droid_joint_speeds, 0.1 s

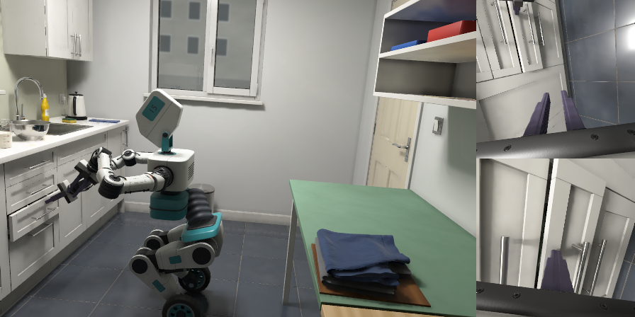R joints 90 3 -128 51 -141 36 8, 796 -82 568, 86 -1 -51, -51 0 -86, 0. L joints 105 69 -81 132 76 -85 -28, 470 264 754, 62 -1 -79, -79 1 -62, 24. Torso joints 23. Base. Camera -413 2005 1353, 5 -98 -20, -100 -6 7

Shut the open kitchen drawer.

[-0.05, -0.07, 0.00, -0.22, 0.12, -0.10, -0.14, 1.00, 0.00, 0.00, 0.00, 0.00, 0.00, 0.00, 0.00, 0.81, 0.000, 0.000, 0.000, 0.00]
